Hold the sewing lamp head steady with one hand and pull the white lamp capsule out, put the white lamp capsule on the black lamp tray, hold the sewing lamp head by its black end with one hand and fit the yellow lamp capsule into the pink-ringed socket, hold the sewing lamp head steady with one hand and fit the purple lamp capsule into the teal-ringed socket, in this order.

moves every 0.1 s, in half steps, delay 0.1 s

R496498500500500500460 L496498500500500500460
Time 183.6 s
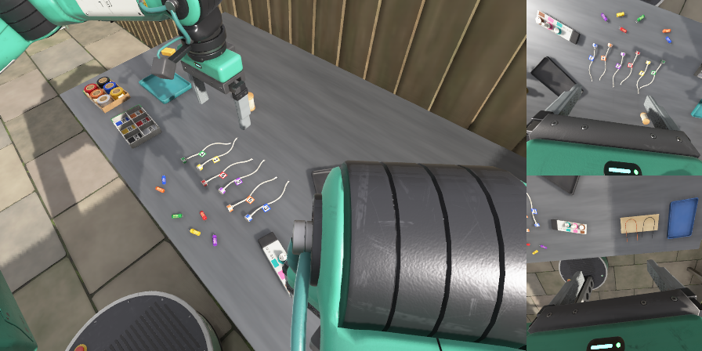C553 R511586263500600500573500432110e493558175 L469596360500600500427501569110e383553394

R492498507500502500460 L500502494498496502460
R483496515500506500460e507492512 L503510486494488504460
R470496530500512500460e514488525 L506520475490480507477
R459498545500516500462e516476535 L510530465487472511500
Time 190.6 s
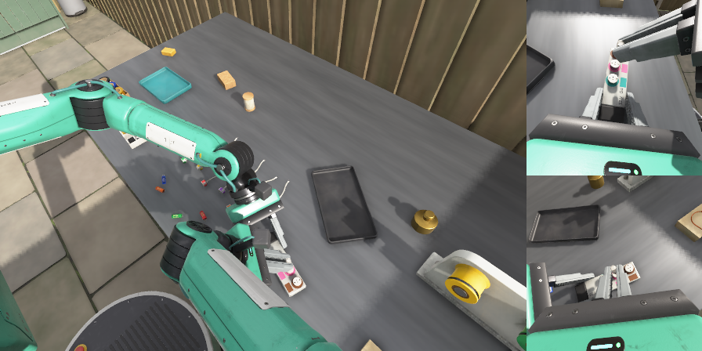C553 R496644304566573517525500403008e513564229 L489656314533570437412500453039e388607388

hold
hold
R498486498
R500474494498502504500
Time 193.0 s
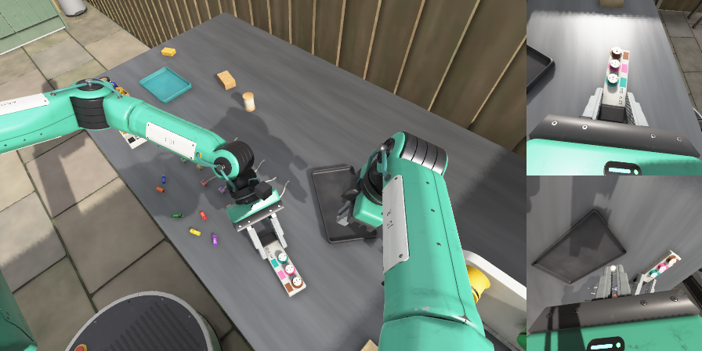C553 R526642327465593512467499406008e513568232 L489656314533570437412500453039e388607388

R510520555514518529500
R508522556514518529500
R508526554516518529500
R505530550516518529500
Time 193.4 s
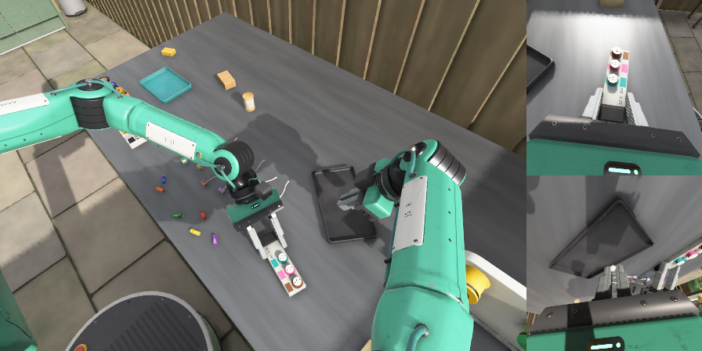C553 R528646338448581526455500411008e513578242 L489656314533570437412500453039e388607388

R505536536514516523500
R502540522511514517500
R499530510509508509500
R498520502
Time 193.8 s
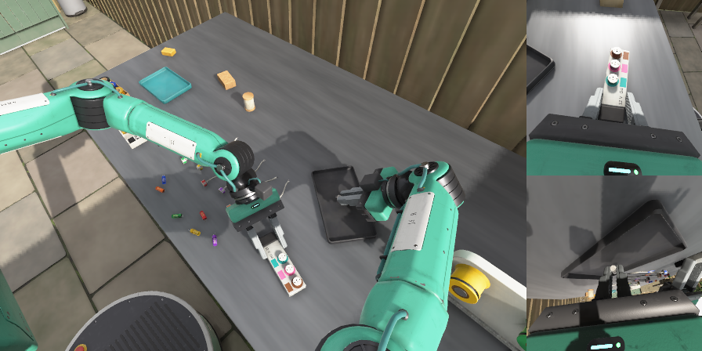C553 R530655345439569539446500416008e512589249 L489656314533570437412500453039e388607388

R498508500500500500500
hold
hold
R496500500500500500516 L498502500502500500523
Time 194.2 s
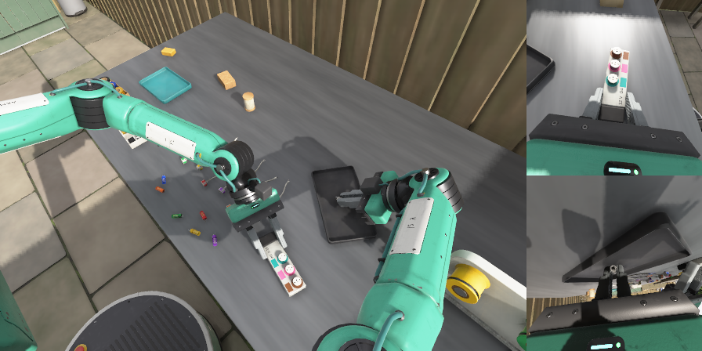C553 R530656345439568540445500416008e511591250 L489656314533570437412500453039e388607388

hold
hold
hold
hold
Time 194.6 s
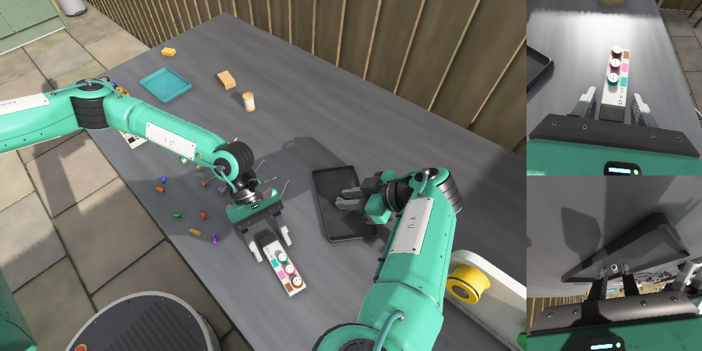C553 R530656346439568540445500416024e511591250 L489656314534571438412500453062e388607388

hold
R496480498e500484504 L496476500
R490458497 L494452502
R465438490500498498500 L479428519
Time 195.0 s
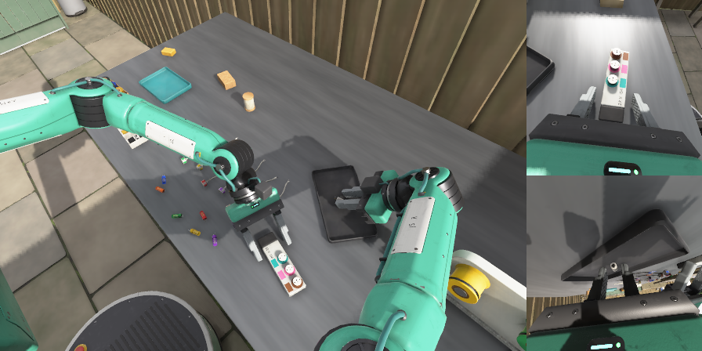C553 R530654346439568540445500416024e511590250 L489653314533571438412500453062e388606388

R436434480498496498504 L461418541498498500500
R412442476500496500500 L442426560
R400456475500494500500 L431446571498500498500
R398470473500494500500 L425462579496502498500
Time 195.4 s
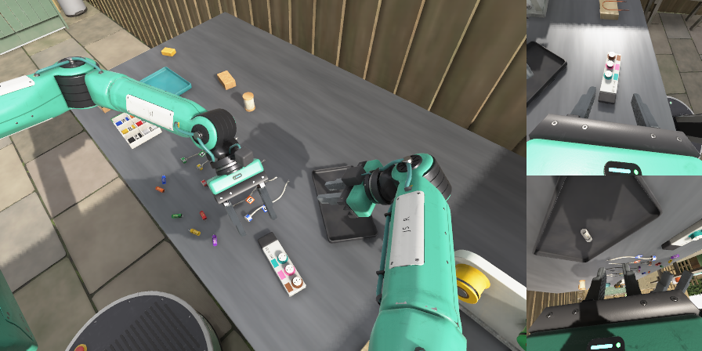C553 R516642342438568539447500415028e513582238 L480638323534571438412500452062e380598397

R396476471500494502500e501482456 L424474582e413494550
R394482471500494502500 L427484577
R394486471 L434492567498500500500
R394490471498496500500 L451496550496500498500
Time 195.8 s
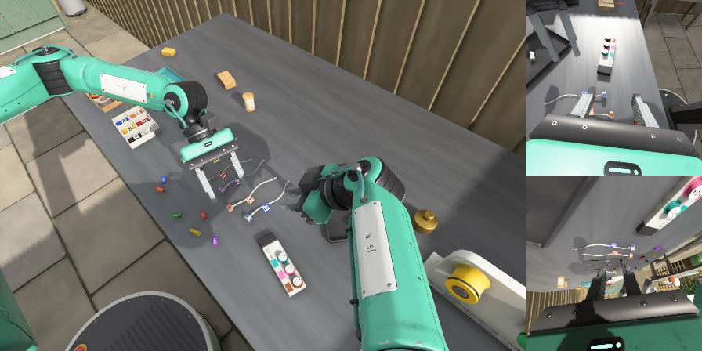C553 R494638336437568536451500413028e514578227 L466633340535569437412500452062e363596408

R394494471498494500500 L468498532
R392498473500494500500e499494490 L483500515
R392504473500494502500e502494494
R394510475500494502500e500500502
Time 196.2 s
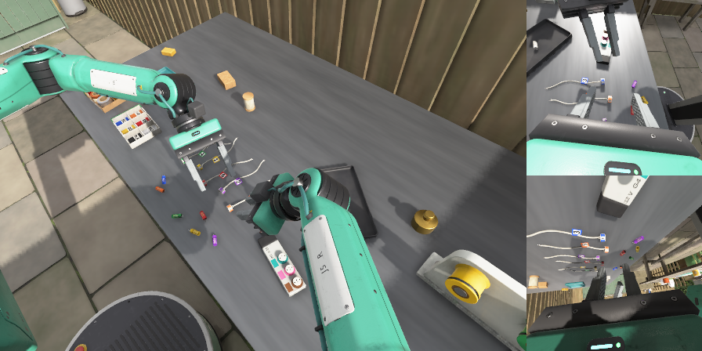C553 R472637331436569534453500412028e513577221 L460633346535568436412500452062e353597412

R398516477500494500500e501504512
R407526482500494500500e502510522
R421534487e502510528
R448536496500498500500e502512528
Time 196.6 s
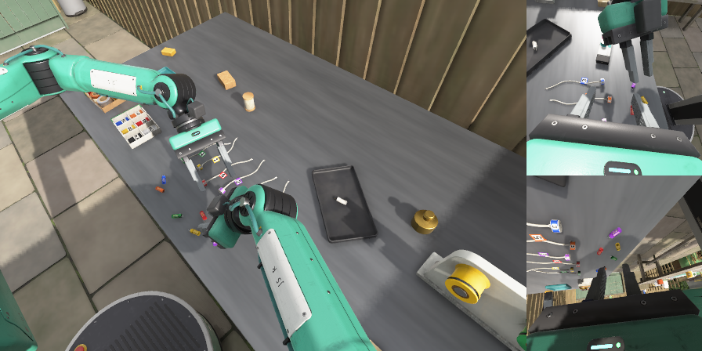C553 R452642327434568531457500410028e513577223 L460633346535568436412500452062e353597411

R474526502500498500500e501516520
R488516501e501512512
hold
hold
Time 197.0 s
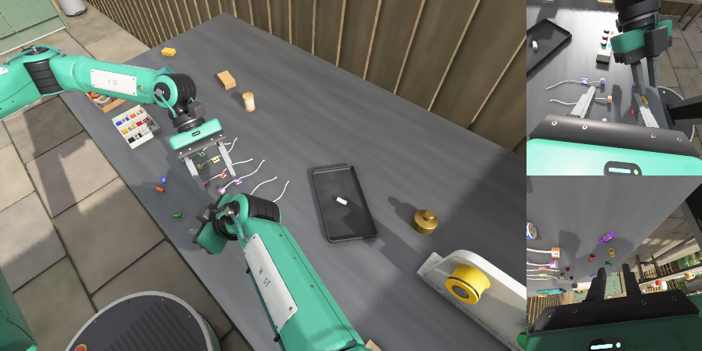C553 R447647327434568530458500409028e514579227 L460633346535568436412500452062e353597411

hold
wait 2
R492508505500500500492
R485520509
R479534512
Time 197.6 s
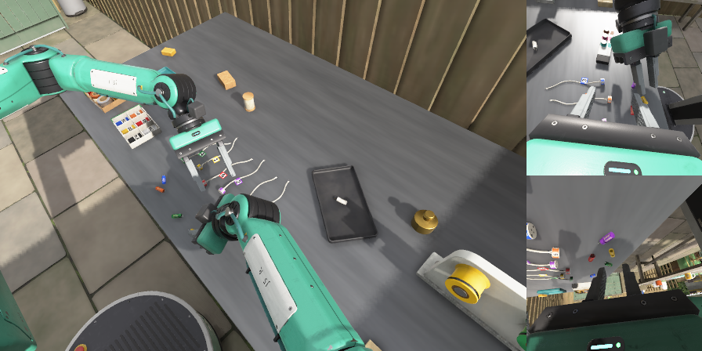C553 R446648327434568531458500409025e514579227 L460633346535568436412500452062e353597411

R477542512
R482536507
R488522503
R494508500
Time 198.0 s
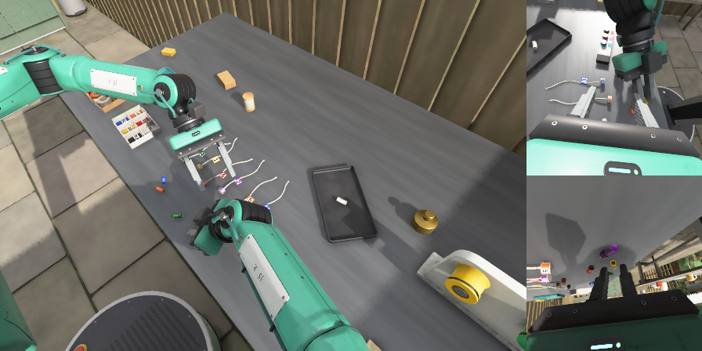C553 R442656329433568530458499409020e514584233 L460633346535568436412500452062e353597411

R498502498
hold
hold
R498498500500500500480
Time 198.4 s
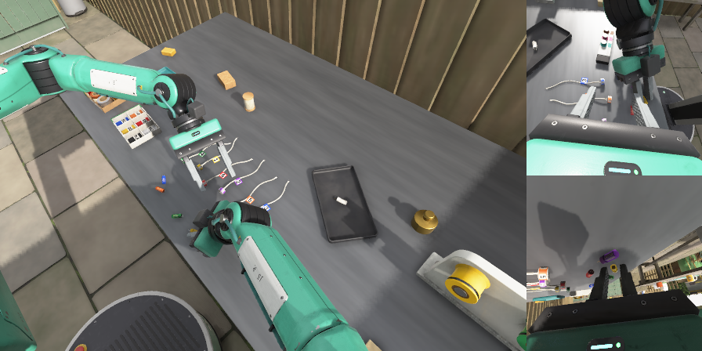C553 R442657329434568530458500409020e513584233 L460633346535568436412500452062e353597411

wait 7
R498500498
hold
hold
R498488498
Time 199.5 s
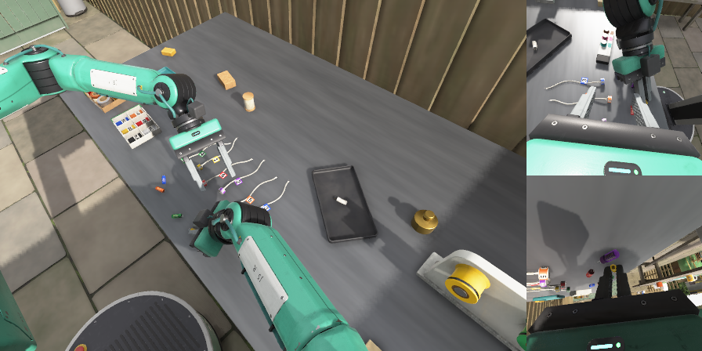C553 R442657329433568531458500409008e513584233 L460633346535568436412500452062e353597411

R498476498500500498500
R504458496497494490500
R510448493493488482500e503442518
R517444491490484473500
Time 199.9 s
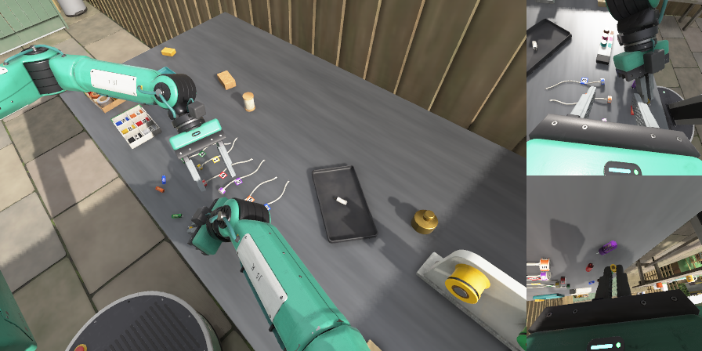C553 R443652329435570529459500409008e514581233 L460633346535568436412500452062e353597411

R525446488488480469500
R529450484488480467500
R533452482490480467500
R537456479492478467500
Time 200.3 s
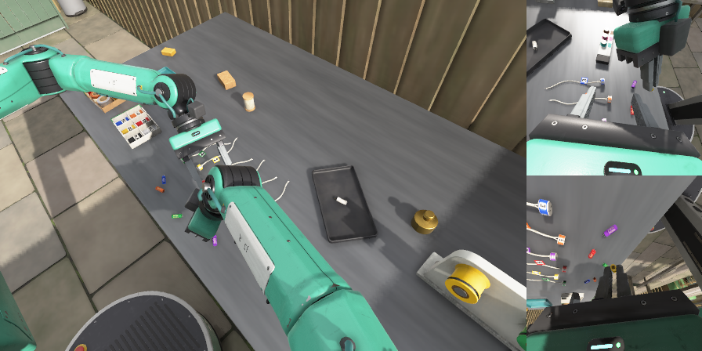C553 R448641326448584515471500404008e513566237 L460633346535568436412500452062e353597411

R539460479494478466500
R543464479493480464500e487444511
R544466477495480464500e486446505
R546468477495480464500
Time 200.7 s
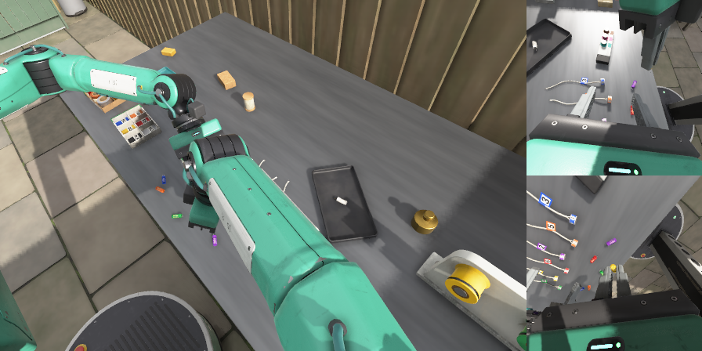C553 R456633322469595505486500401008e511554238 L460633346535568436412500452062e353597411

R548472475497480464500
R550478474500478466500
R550484474500478466500
R552490474502480466500e493478482
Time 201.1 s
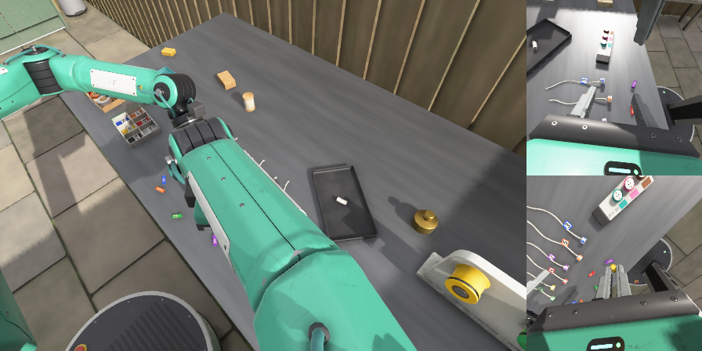C553 R467628317494600500502501400008e509546236 L460633346535568436412500452062e353597411

R552494474503480464500e493480480
R552500472505480464500e496490474
R550506474506480466500e500500474 L500498498
R550514474508480465500e504516470 L513494487
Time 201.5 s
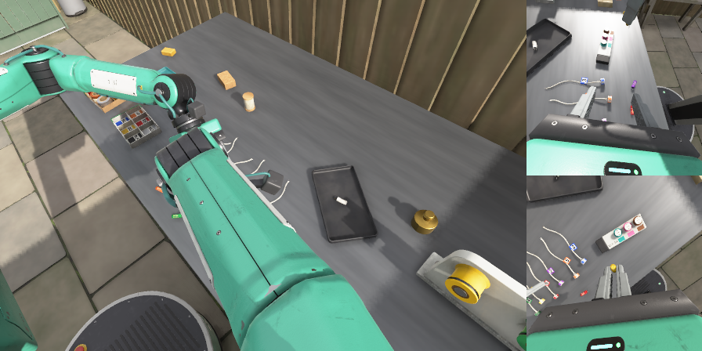C553 R478627311519598504517500401008e508543231 L460633346535568436412500452062e353597411

R548520477508480465500e512540465 L528492474
R546528477510480467500e513556461 L551492456
R545532479512480467500e513566457 L568498441
R539540479514480467500e511570457 L574512435
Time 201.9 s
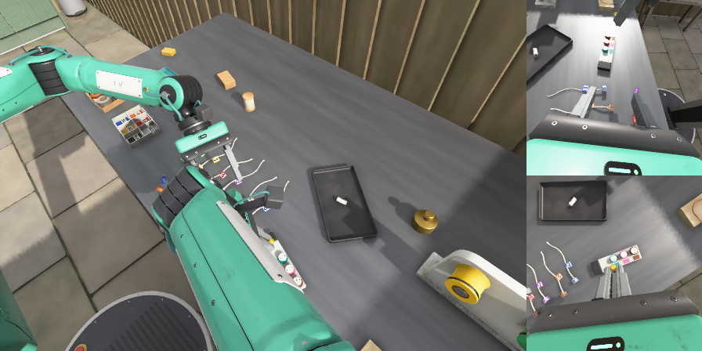C553 R489631307541590513531500405008e510550223 L466632341535568435412500452062e360596409

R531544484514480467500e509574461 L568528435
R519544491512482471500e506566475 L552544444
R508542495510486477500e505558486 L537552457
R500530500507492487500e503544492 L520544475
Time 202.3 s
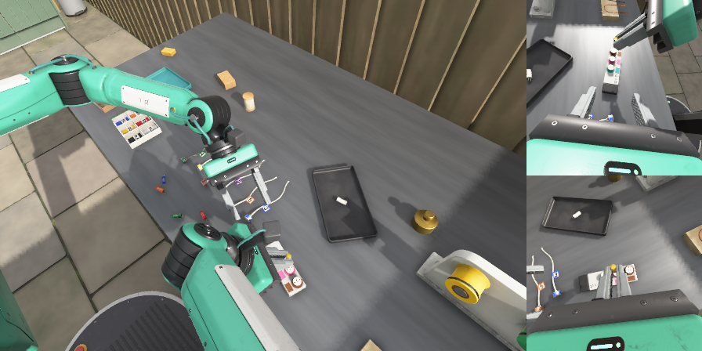C553 R496641303557577528544500410008e511564215 L481638328534568435412499453062e376599400

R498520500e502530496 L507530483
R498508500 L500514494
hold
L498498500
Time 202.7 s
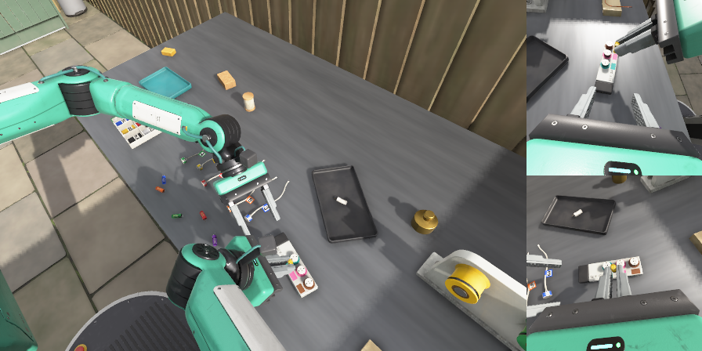C553 R497646303560573532547500412008e512571213 L484645324535568435412500452062e380603396

hold
R498494498
R506470498
R518450499500504500500 L504494500
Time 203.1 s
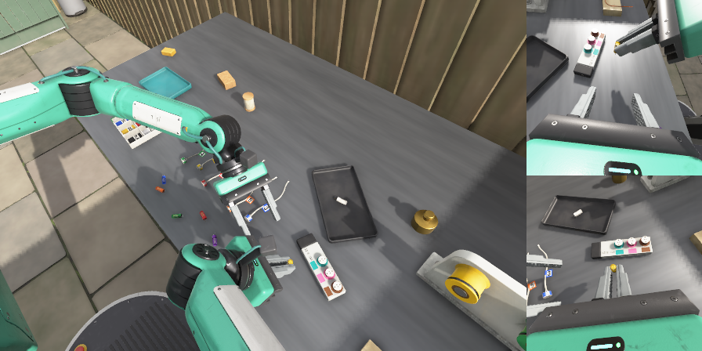C553 R497645303560573532547500412009e512571213 L484645324535568435412500452062e380603396

R548468497500508500500 L534474504502506500500
R572504493500510498500 L567460505502510500500
R556530492 L570490497500510500500
R520536497500504500500 L549530487500506500500
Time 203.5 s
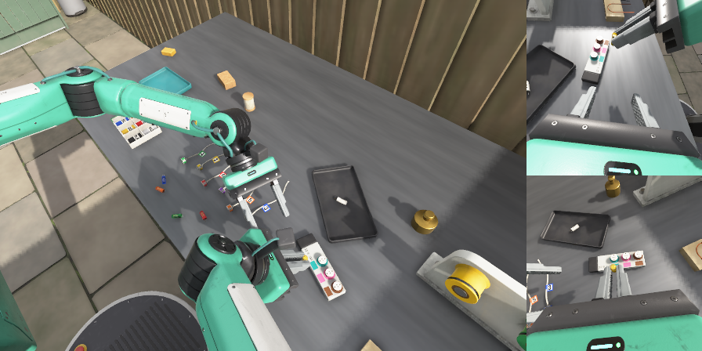C553 R506640302561573529543500410009e510569206 L491641325532568435410500456062e386601392

R498522500 L521532488
hold
hold
hold
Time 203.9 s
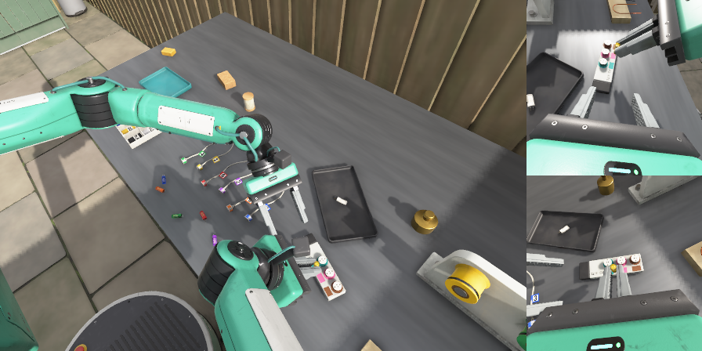C553 R509646302562573528542500409009e510571207 L498646323530568434409500458062e392603385

R520468499
R540446497500504500500 L502498500500502500500
R536482495e495488484 L526496498500504500500
R520534495500504498500 L550496499500506500500
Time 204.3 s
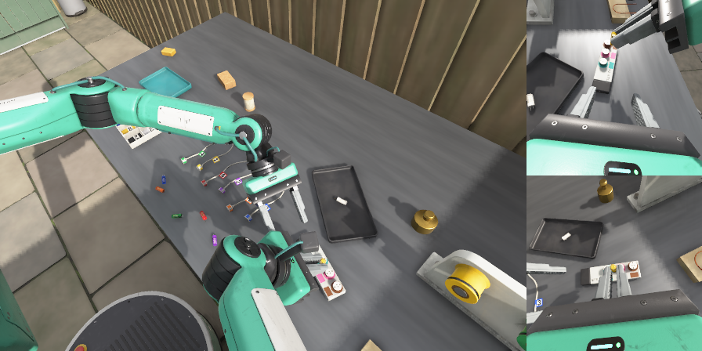C553 R514640301562573528541500409009e509569203 L498646323530568434409500459062e393603385

R510540497500502498500 L540498497
L514498499
R494498500
hold
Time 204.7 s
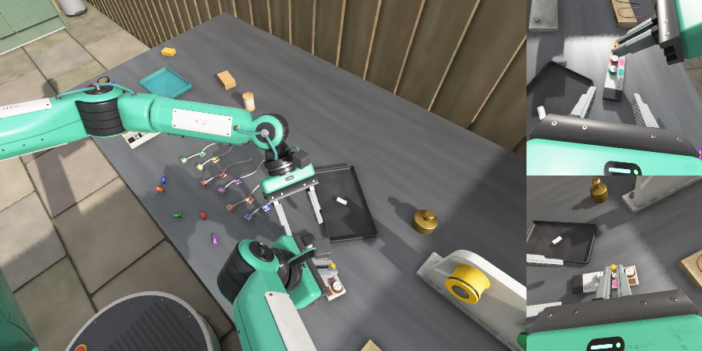C553 R517646301563573527539500408009e509570204 L506646322528568433408499461062e399603377

hold
hold
R500498500
R500498500
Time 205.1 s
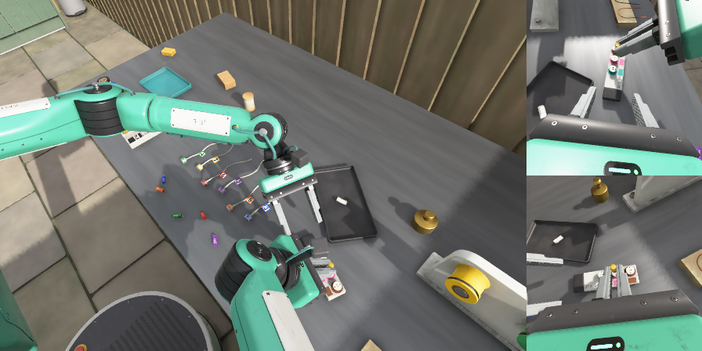C553 R516646301563573527539500408009e509570204 L506645322528568433408500461062e399603377

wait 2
L498498500
hold
R496502500 L501508490
R496510500 L508528475500500498500
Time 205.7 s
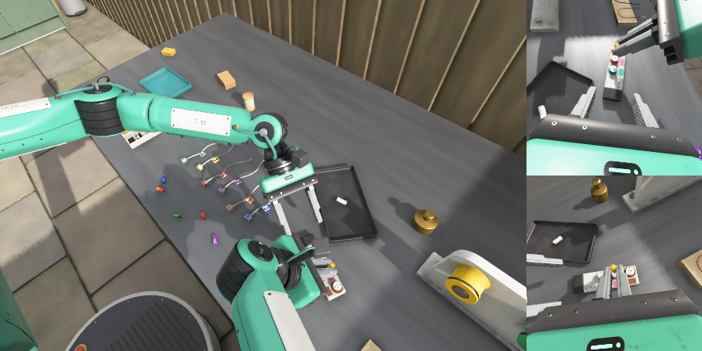C553 R517646301563573527539500408009e509570204 L506645322528568433408500461062e399603377

R496512498 L510544471500500496500
R496508498502500498500 L505548480
R496500500 L500536494
L496516498
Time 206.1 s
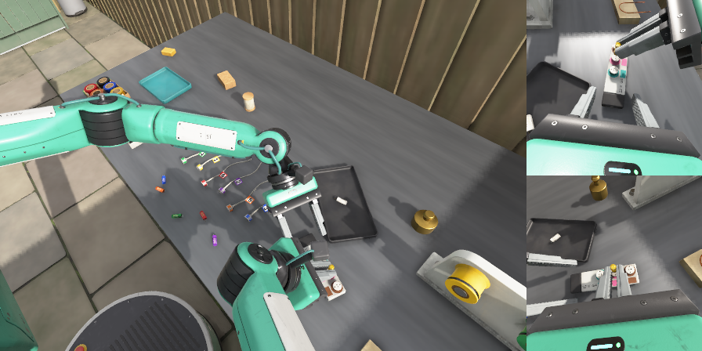C553 R516648301563573527539500408009e510571205 L508654318529568433408501461062e401607373

hold
hold
L498498500500500500460
L498498500500500500460
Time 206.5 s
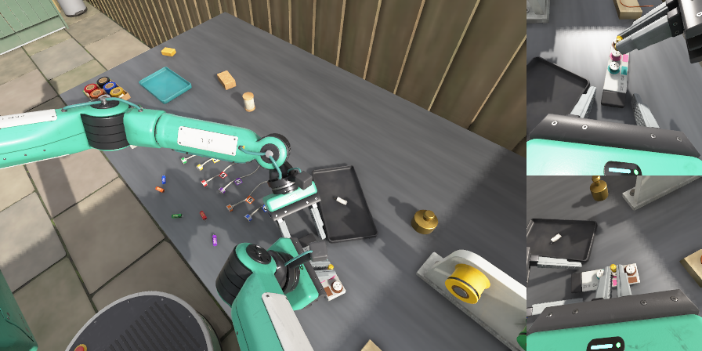C553 R516648301563572527539500408009e510572205 L508656318530568433408501461062e401608372

L498496500500500500460
L496496500500500498461
hold
L496498500500500500500
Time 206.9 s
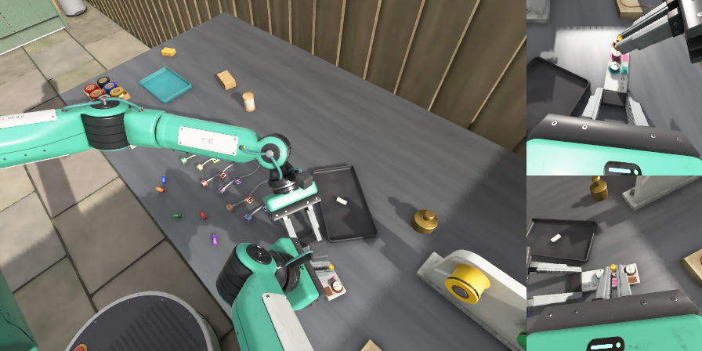C553 R516648301563572527539500408009e510572205 L508656318530568433408501461039e401608372

L498498498
hold
hold
hold
